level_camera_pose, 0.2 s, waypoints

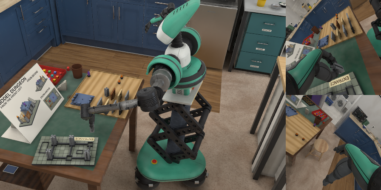R 120 940 1918, -1 100 0, -97 -1 22, 96, tips 15 -12 123, 21 106 124, 4 106 125, -13 107 122, -28 104 102. L -247 1148 1156, -1 100 0, 12 1 -99, 18, tips 15 -29 124, 24 -62 125, 6 -63 125, -10 -43 55, -22 -42 51. Base. Camera 1255, 2 62 78, 100 -4 0
R530735730499600500403499522096t500500500i500500500m500500500r500500500l500500500 L438787539499600500512501401018t500500500i500500500m500500500r500500500l500500500 B500500500

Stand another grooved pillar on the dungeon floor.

L437789526499600500505500400004t501484495i499507498m499508497
